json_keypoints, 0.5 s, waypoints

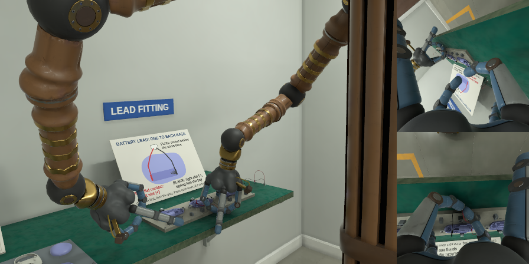R 455 75 857, 23 7 -97, 69 69 21, 1, tips 0 -10 163, 138 0 165, 0 11 163, -138 0 164. L 453 395 948, 24 -80 -55, -16 52 -84, 12, tips 0 16 163, 146 -1 158, 0 -16 163, -146 0 158. Base. Camera -320 846 1302, 74 -66 -13, -67 -74 -4
{"right": {"points": [428.0, 66.3, 974.0, 447.8, 67.7, 855.2, 462.3, 82.2, 859.6], "thumb": [0.0, -9.8, 163.2], "index": [138.1, 0.1, 164.5], "middle": [0.1, 10.8, 163.3], "ring": [-138.0, 0.0, 164.4]}, "left": {"points": [423.5, 490.8, 1013.6, 450.0, 403.3, 934.1, 455.3, 386.3, 961.2], "thumb": [0.0, 15.9, 163.1], "index": [145.7, -0.6, 157.8], "middle": [0.2, -16.2, 162.7], "ring": [-146.0, 0.0, 157.6]}, "base": [0.0, 0.0, 0.000]}

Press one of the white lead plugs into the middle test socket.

{"right": {"points": [428.2, 65.5, 992.2, 448.0, 67.5, 873.4, 461.9, 81.3, 877.6], "thumb": [0.0, -6.6, 160.7], "index": [136.7, 0.1, 165.8], "middle": [0.1, 5.9, 160.2], "ring": [-129.6, -0.2, 169.9]}, "left": {"points": [423.7, 490.9, 1013.4, 450.1, 403.3, 934.0, 455.4, 386.4, 961.1], "thumb": [0.0, 15.8, 163.1], "index": [145.5, -0.5, 157.6], "middle": [0.2, -16.1, 162.8], "ring": [-146.1, 0.0, 157.8]}, "base": [0.1, 0.0, 0.000]}
